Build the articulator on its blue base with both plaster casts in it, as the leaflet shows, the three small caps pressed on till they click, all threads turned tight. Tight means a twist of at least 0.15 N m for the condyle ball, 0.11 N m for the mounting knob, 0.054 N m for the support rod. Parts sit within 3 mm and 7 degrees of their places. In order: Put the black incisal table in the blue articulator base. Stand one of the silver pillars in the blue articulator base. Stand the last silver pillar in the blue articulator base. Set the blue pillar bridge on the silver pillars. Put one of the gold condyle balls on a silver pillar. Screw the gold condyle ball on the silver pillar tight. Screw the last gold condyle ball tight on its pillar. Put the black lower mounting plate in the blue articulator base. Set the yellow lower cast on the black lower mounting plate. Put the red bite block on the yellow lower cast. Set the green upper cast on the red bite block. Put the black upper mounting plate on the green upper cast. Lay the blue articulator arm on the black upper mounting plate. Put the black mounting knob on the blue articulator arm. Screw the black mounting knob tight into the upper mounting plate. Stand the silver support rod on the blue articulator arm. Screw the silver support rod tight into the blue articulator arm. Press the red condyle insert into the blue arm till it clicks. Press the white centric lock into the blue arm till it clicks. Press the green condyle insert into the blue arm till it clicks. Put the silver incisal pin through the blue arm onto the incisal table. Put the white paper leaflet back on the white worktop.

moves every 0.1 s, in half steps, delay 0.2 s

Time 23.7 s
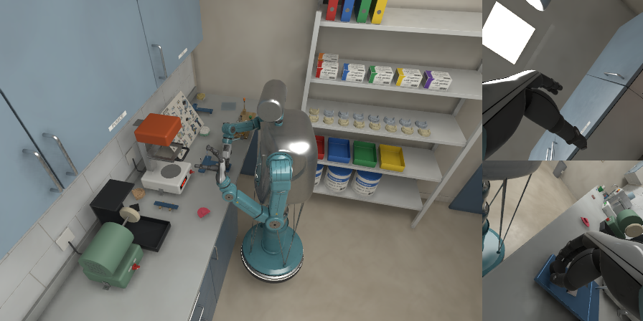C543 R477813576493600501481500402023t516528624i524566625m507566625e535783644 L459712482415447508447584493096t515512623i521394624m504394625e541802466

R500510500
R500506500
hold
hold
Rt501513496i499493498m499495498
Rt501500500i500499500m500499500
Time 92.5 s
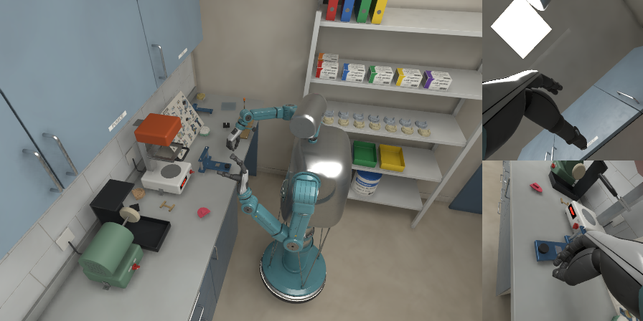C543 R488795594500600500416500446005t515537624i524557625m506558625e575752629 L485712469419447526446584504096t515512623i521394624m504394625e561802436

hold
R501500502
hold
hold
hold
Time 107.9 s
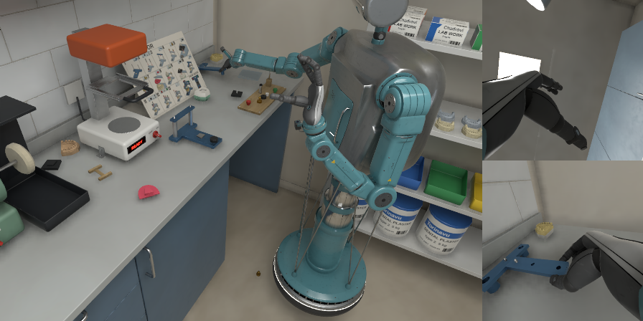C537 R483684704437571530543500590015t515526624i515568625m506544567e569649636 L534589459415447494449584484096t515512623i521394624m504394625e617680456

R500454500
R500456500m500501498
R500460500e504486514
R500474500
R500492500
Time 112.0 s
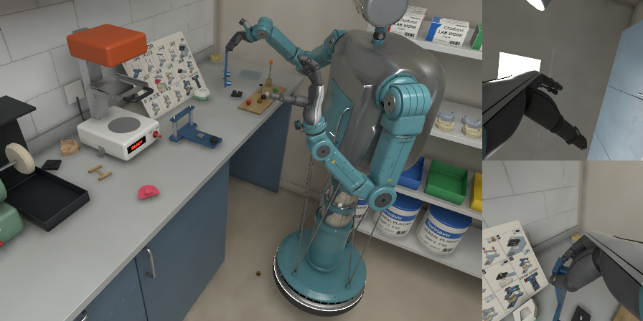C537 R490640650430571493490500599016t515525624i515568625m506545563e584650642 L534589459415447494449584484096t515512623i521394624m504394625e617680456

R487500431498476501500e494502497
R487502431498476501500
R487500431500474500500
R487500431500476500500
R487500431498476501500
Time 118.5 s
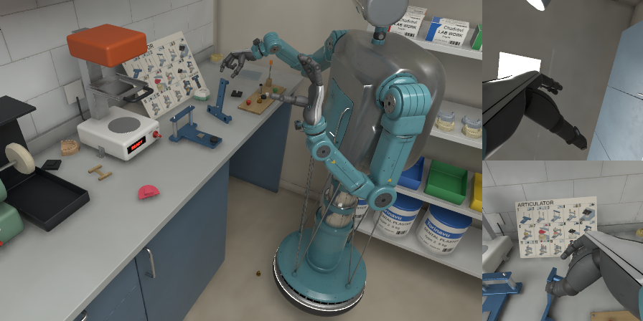C537 R492646605448571453433500574037t515511624i515582625m506543574e588651642 L534589459415447494449584484096t515512623i521394624m504394625e617680456

R500472500
hold
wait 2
Ri500501500m500500501
Rt500495501i501507501m499501512
Rt500486501i505516501m499510532
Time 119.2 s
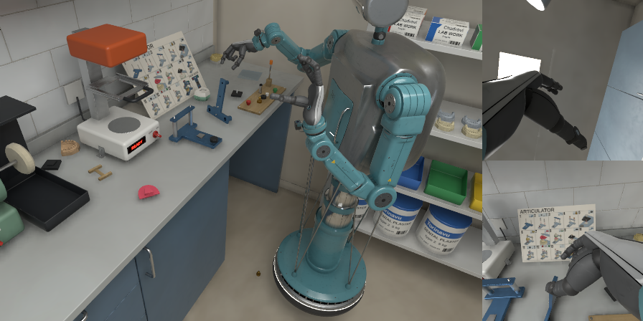C537 R492640605448571453432500574037t515511624i515582625m506543574e585647644 L534589459415447494449584484096t515512623i521394624m504394625e617680456

Rt500481499i505517500m499538546
Rt500483498i506514498m501559536
Ri504508498m501543517
Rm501525501
Rm501511499
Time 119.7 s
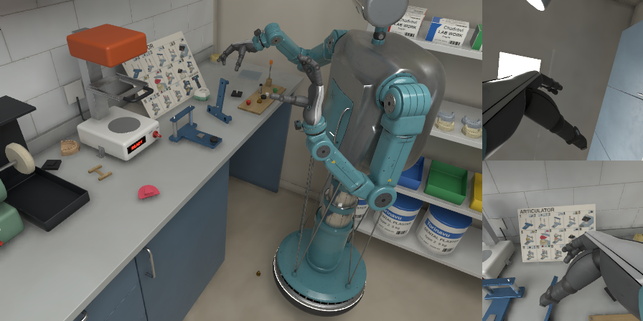C537 R492640605448571453432500574096t515489623i522604625m506595626e585647644 L534589459415447494449584484096t515512623i521394624m504394625e617680456

hold
hold
Rm500501500
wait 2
R497498499502490496500t500506502i500498501m500498500
R493498500508480493500t500512501i500493501m500493500
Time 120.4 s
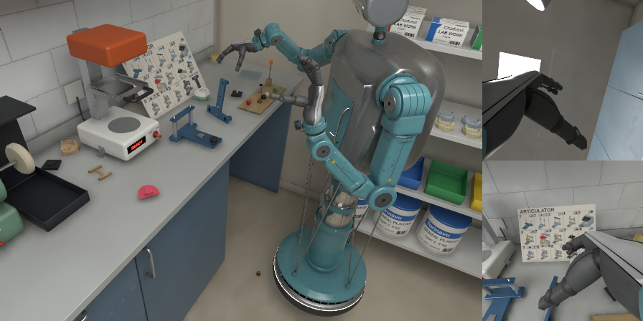C537 R492640605448571453432500574096t515488623i523606624m507606625e585647644 L534589459415447494449584484096t515512623i521394624m504394625e617680456

R494500501509476492500t500515501i500488501m500488500
R496500500509476492500t500511500i501488500m500488500
R495500499510476494500t500510500i501489500m500488500
R495500499510476494500t500505500i500490500m500489500
R495500499510476494500t500505500i500496500m500495500
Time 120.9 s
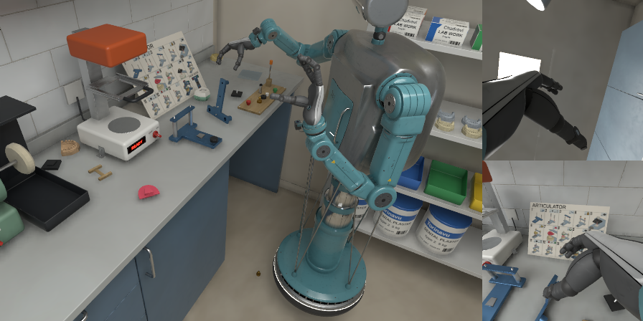C537 R491640604463578450419499558070t515505625i524590626m507591625e583641648 L534589459415447494449584484096t515512623i521394624m504394625e617680456

R495502499511476496500t500499500i500501500m499500500
R495502499511476496500t500507500i500498500m500498500
R495500499510476497500t500501500i500498500
R497502499510476497500t500505500i500497500m500496500
R497502499512476497500t500499500i500499500m500499500
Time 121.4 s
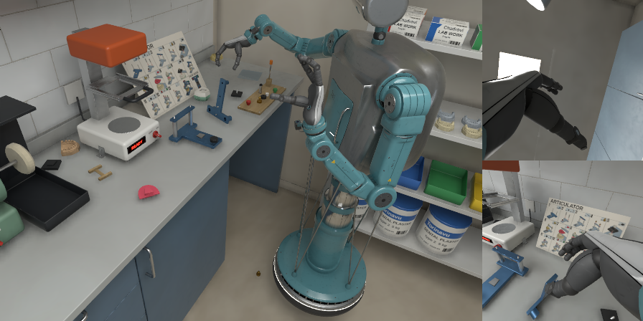C537 R491641604478584451408498538057t515512625i524584626m506584625e581635650 L534589459415447494449584484096t515512623i521394624m504394625e617680456

R496504498512476497500
R496502498511476498500
R497502499512476500500
R497502499513476499500
R499502498513476499500
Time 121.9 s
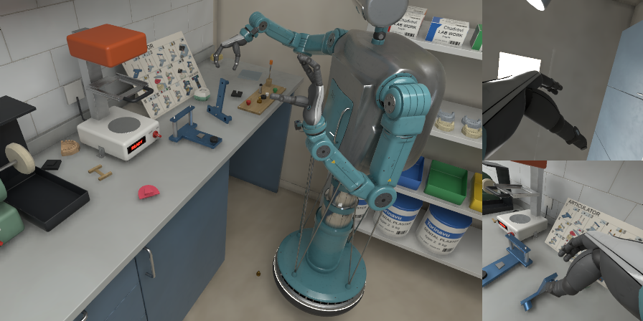C537 R490642604490590457401496516057t515511625i524583626m506583625e579630651 L534589459415447494449584484096t515512623i521394624m504394625e617680456

R499502498512476500500
R499504498510476501500
R497504499511476503500
R499504498513476502500
R499502498513476502500
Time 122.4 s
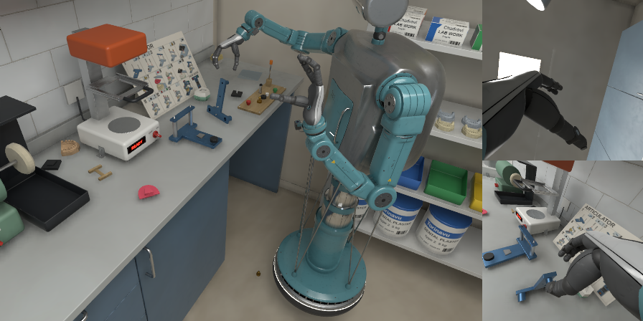C537 R490643604498594467400495492057t515511625i524583626m506583625e575628651 L534589459415447494449584484096t515512623i521394624m504394625e617680456

R499502498511476503500
R499504498511476503500
R501504497512476505500
R499502498510476506500
R499502498510476506500
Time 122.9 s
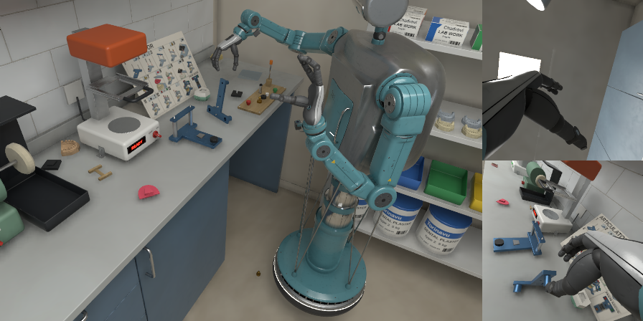C537 R490644604501598478405494469057t515511625i524583626m506583625e572628650 L534589459415447494449584484096t515512623i521394624m504394625e617680456

R501504497510476506500
R502504499510476506500
R502504499510476506500
R499504498510476508500
R499502498510476508500
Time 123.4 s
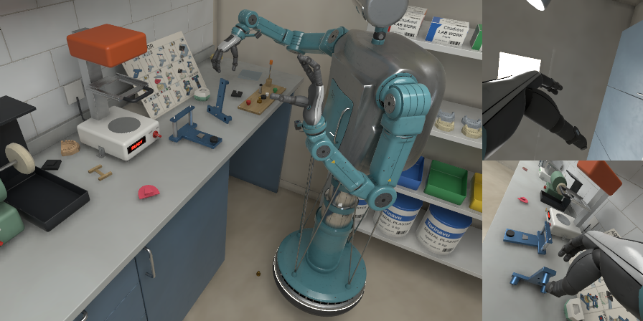C537 R490645604500599488415493448057t515511625i524583626m506583625e570628649 L534589459415447494449584484096t515512623i521394624m504394625e617680456

R502502499510476508500
R502504499509478507500
R502504499505486504500
hold
hold
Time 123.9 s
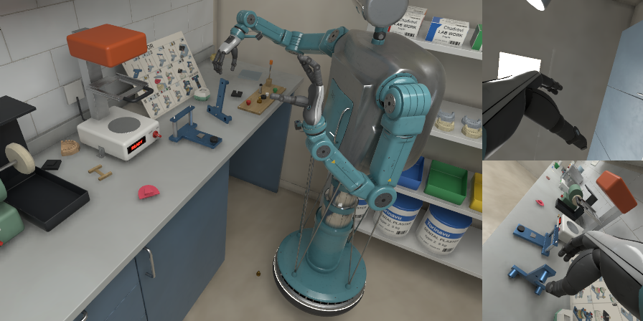C537 R490646604495600494427492432057t515511625i524583626m506583625e569629648 L534589459415447494449584484096t515512623i521394624m504394625e617680456

R499512498
R498526497
R497534495
R497534495
R498536497
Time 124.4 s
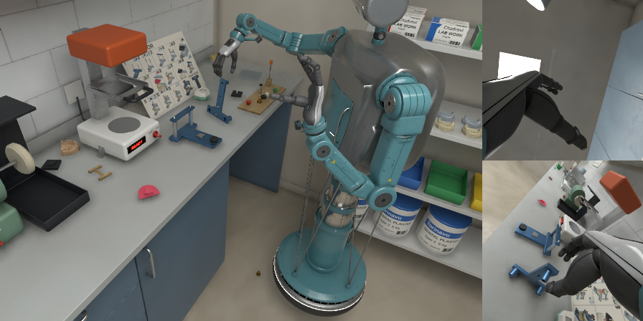C537 R490650603495600494428492432057t515511625i524583626m506583625e570630648 L534589459415447494449584484096t515512623i521394624m504394625e617680456

R498536497
R499532498
R499526498
R500514500
R498504501
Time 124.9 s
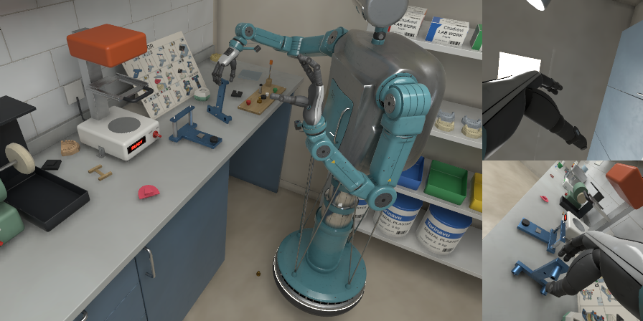C537 R489659602495600494428492432057t515511625i524583626m506583625e572634647 L534589459415447494449584484096t515512623i521394624m504394625e617680456

hold
R500500500
Rt500502500i500498500m500497500
R502502499t500508500i500492500m500492500
Rt500511500i500488500m500488500
Rt500511500i500488500m500488500
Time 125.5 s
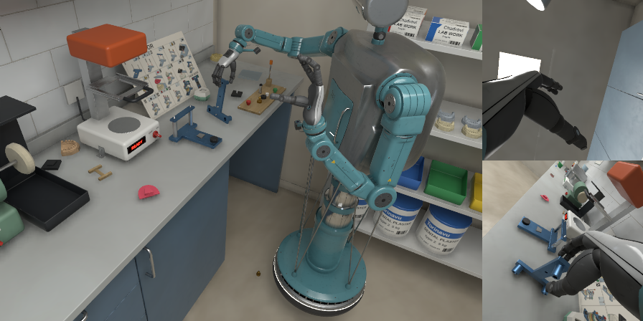C537 R489660602495600494427492432051t515514625i524580626m506580625e572634647 L534589459415447494449584484096t515512623i521394624m504394625e617680456

Rt500511500i500487500m500488500
Rt500510500i500494500m500495500
Rt500500499i500498500m500499500
Rt501511497i499494498m500495498
Rt502523493i498488496m499488495
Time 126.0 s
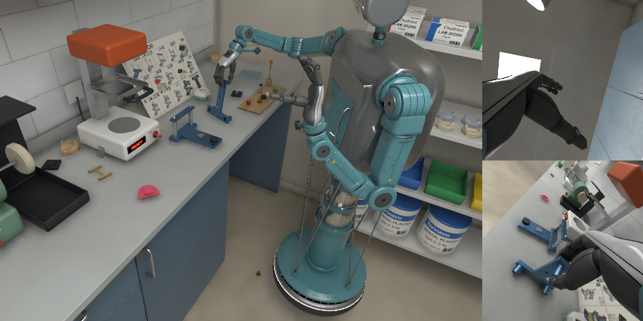C537 R489660602495600494427492432029t515524625i524568626m506568626e572634647 L534589459415447494449584484096t515512623i521394624m504394625e617680456

Rt504531489i498484495m499485494
Rm499486494
Rt504530489i498483495m500484494
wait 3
R502486499
R500472500
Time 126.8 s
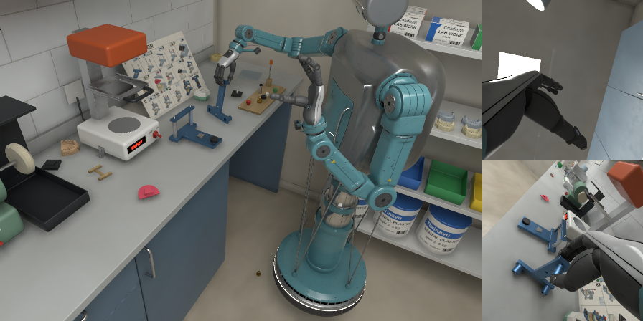C537 R489660602495600494427492432025t515526624i524566626m507566626e572634647 L534589459415447494449584484096t515512623i521394624m504394625e617680456

R498462501
R500464500
R500476500
hold
Rt504528490m498484493
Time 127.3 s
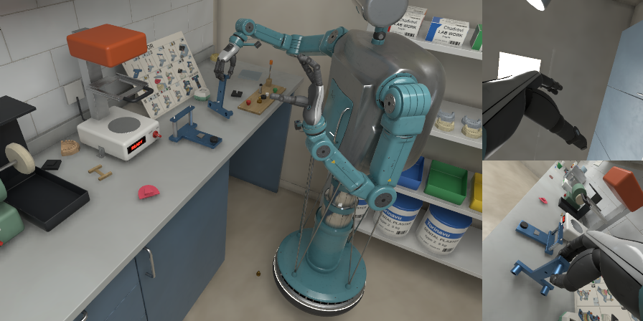C537 R490653602495600495427492432025t515527624i525567626m507567626e570631647 L534589459415447494449584484096t515512623i521394624m504394625e617680456

hold
R500496500
R502486499
R502474499t504529489
R502460496501502502500
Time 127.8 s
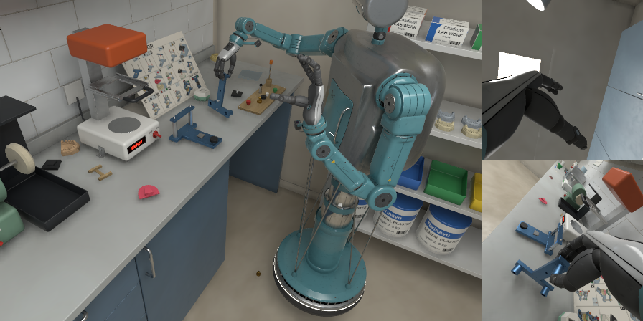C537 R490652602495600494427492432025t516526624i524567626m506566626e570631647 L534589459415447494449584484096t515512623i521394624m504394625e617680456

R506450494502504499500
R513440487502506499500
R520434479501508497500
R528432472502512496500
R531434470504514495500
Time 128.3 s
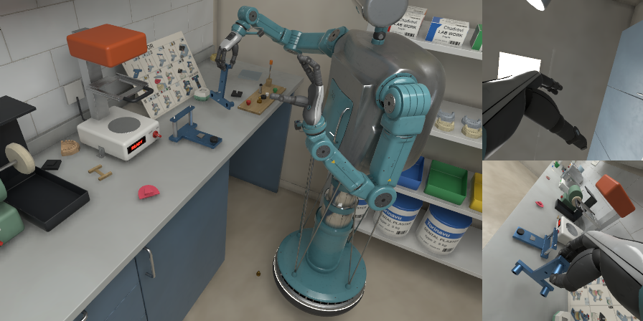C537 R492638600495600496424494435025t516527624i524567626m506566626e566626647 L534589459415447494449584484096t515512623i521394624m504394625e617680456

R531444470504514495500
R526454473501512495500
R521466481501510495500t502529490i497482494
R515476486501506497500
R509486492502504499500
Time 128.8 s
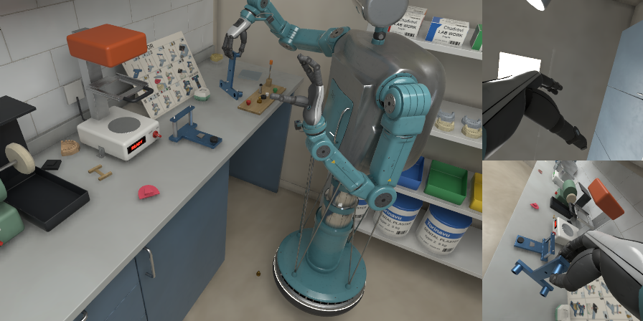C537 R500624593500600500417499444025t516527624i524567626m506566626e560621645 L534589459415447494449584484096t515512623i521394624m504394625e617680457

hold
hold
hold
B500504499
B501516495
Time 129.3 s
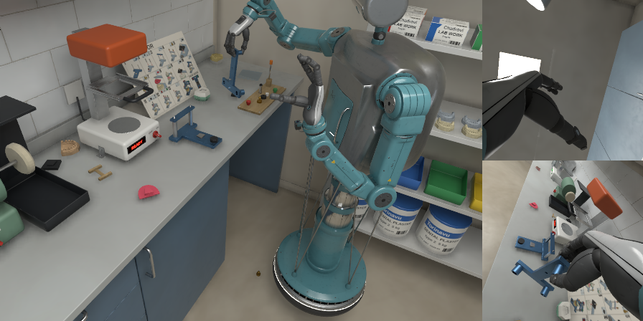C537 R501622592500600500416500446025t515526624i524567626m506566626e559620645 L534589459415447494449584484096t515512623i521394624m504394625e617680456

B501531491
B502544488
B502551486
B502551486
B502544487
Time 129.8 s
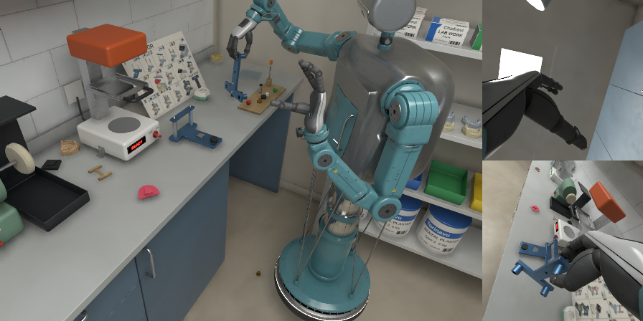C537 R506622578500600500414500449025t515526624i524567626m506566626e565620629 L533589443415447497448584486096t515512623i521394624m504394625e616680438

R499500503 B501532490
B500517495
hold
hold
hold
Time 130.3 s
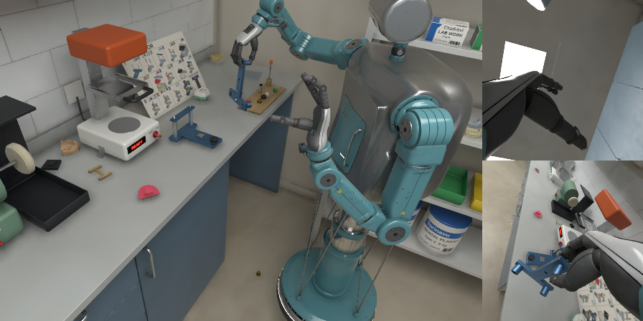C537 R509622566500600501413500451025t515526624i524567626m506566626e570620615 L533589431415447500448584488096t515512623i521394624m504394625e615680423

hold
hold
hold
hold
hold
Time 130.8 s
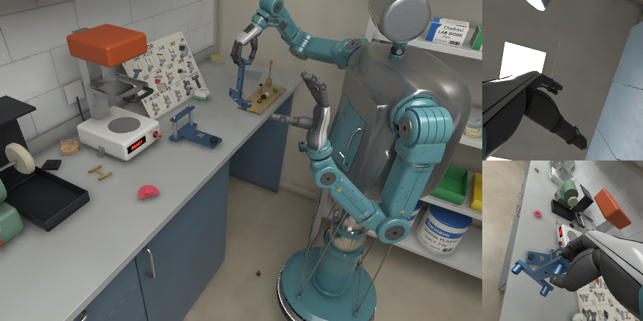C537 R509622567500600500413500451025t515526624i524567626m506566626e570620616 L533589432415447500448584487096t515512623i521394624m504394625e616680424

hold
R502502487
R501504474500498500500
R501506458500496500500
R501510446498494501500
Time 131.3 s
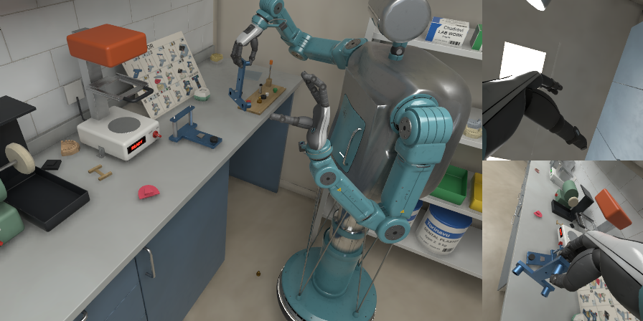C537 R509623564500600500413500451025t515526624i524567626m506566626e568621614 L533589432415447500448584487096t515512623i521394624m504394625e616680424

R500514430498494501500t502529490m500484492
R501516418498494501500
R502518408499492503500
R503520403499490503500
R502520401498490501500
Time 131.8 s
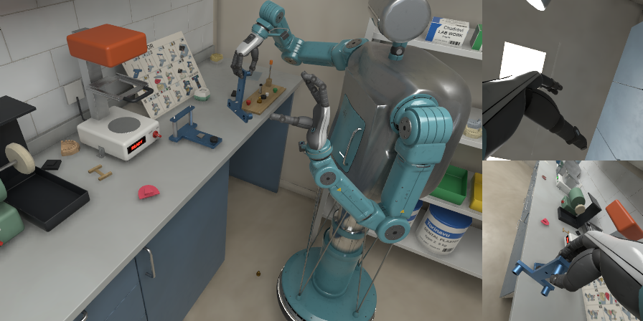C537 R509627544499600500416499446025t515526624i524566626m507566625e558625606 L533589432415447500448584487096t515512623i521394624m504394625e616680424

R502520401498492501500
R502520401498492501500
R502520401498490501500
R502520401499490503500
R504520400499492503500
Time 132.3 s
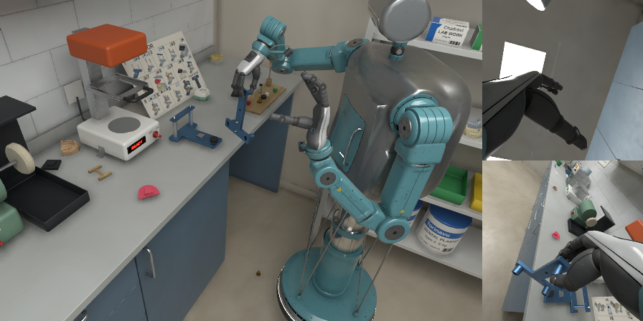C537 R510633517499600499421499439025t515526624i524566626m507566625e546629588 L533589432415447500448584487096t515512623i521394624m504394625e615680424

R503520398497492502500
R502520401497492502500
R502524408498492501500
R502530417498494501500
R502544436
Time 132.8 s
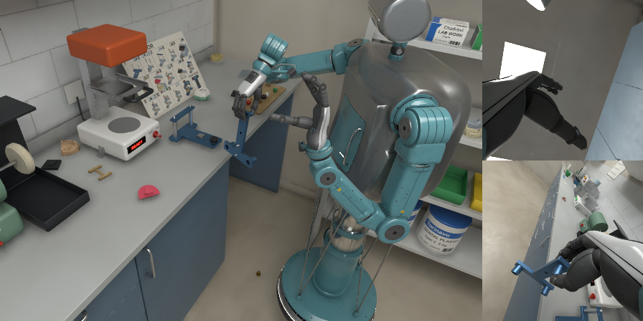C537 R511639491498600498426497433025t515526624i524566626m507566625e539632568 L533589432415447500448584487096t515512623i521394624m504394625e615680424

R501558458
R500572481499504503500
R500584500498508504500
R500594512498510501500
R500598519498512501500
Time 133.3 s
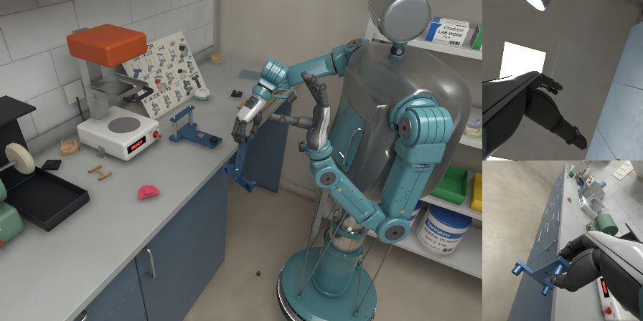C537 R512656481497600498425496434025t515526624i524566626m507566625e542641563 L533589431415447500448584487096t515512623i521394624m504394625e616680424

R501598521498512501500
R501598521498512501500
R501600521500512500500
R501600521501512502500
R500598519499512503500e537532515
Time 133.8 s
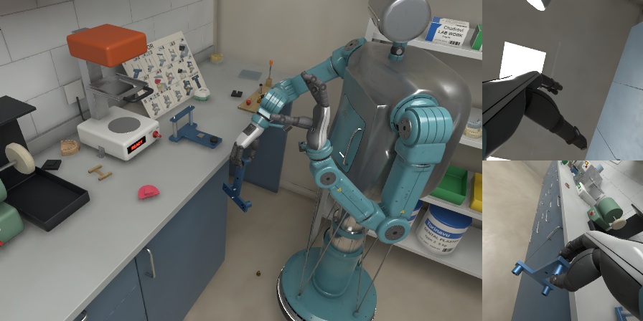C537 R511684486496600497418496443025t515526624i524566626m507566625e553654570 L533589432415447500448584487096t515512623i521394624m504394625e616680424

R500598519498512501500
R501598521500512500500
R501598521501512502500
R503596521499512503500
R508592525498512501500t504529490
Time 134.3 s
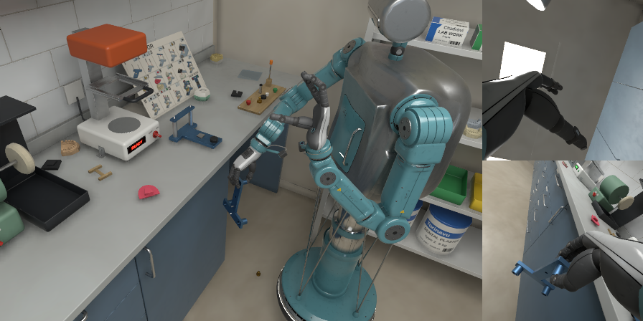C537 R511711491495600498412495453025t514526624i524566626m507566625e563663572 L533589432415447500448584487096t515512623i521394624m504394625e615680424

R514582536500516500500e535520505
R524572544502520499500
R534560557501522497500
R543550565501526497500
R549542571501528497500
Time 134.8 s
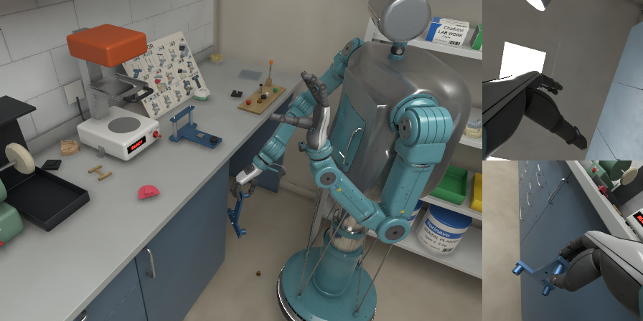C537 R516733502496600499406496467025t515526624i524566626m507566625e574669574 L532589431415447500448584487096t515512623i521394624m504394625e616680424

R553540573501528495500
R554540575501528495500e549502536
R552540576501530495500
R554540575501528495500
R553540573500528496500
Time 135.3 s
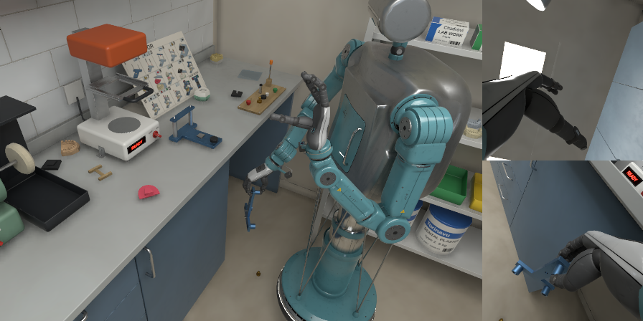C537 R530744523501600500400501494025t515526624i524566626m507566625e589670584 L533589432415447500448584487096t515512623i521394624m504394625e616680424

R552538572500528496500
R547534568500526496500
R538528556500520496500
R531522544500516496500e516494516
R517512525501510497500
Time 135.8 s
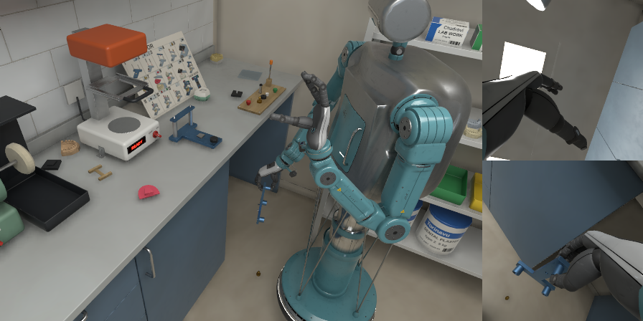C537 R543754541505600498402505517025t515526624i524566626m507566625e601669591 L533589432415447500448584487096t515512623i521394624m504394625e616680424

hold
hold
R500498500
R501500502
R506504510500504500500
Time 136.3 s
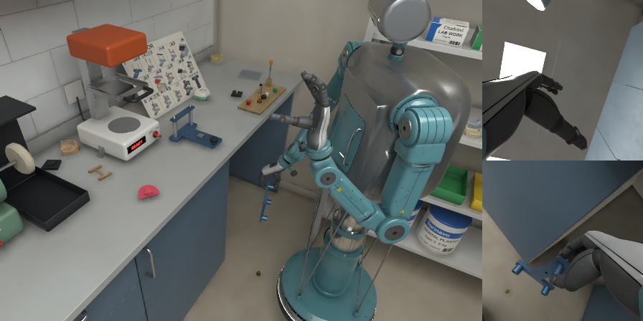C537 R545756544506600498403507522025t515526624i524566626m507566625e602669592 L533589432415447500448584487096t515512623i521394624m504394625e615680424

R510508517500506500500
R510506513
R505502504500502500500
hold
hold
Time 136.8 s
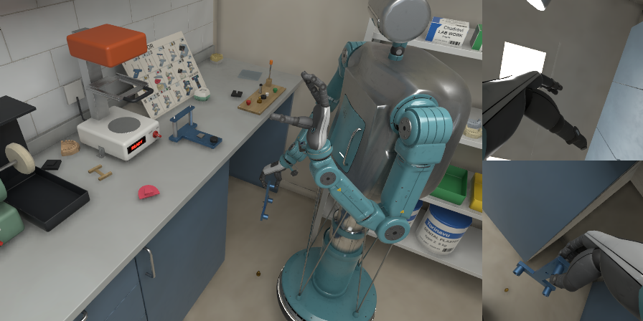C537 R546757547506600498403507525025t515526624i524566626m507566625e603668593 L533589432415447500448584487096t515512623i521394624m504394625e615680424

hold
R500504500 L500506500
R500512500e514518492 L500514500e500512500
R500522500e523532488 L500524500e497526499
R502532499e522542490 L497532499e496536498
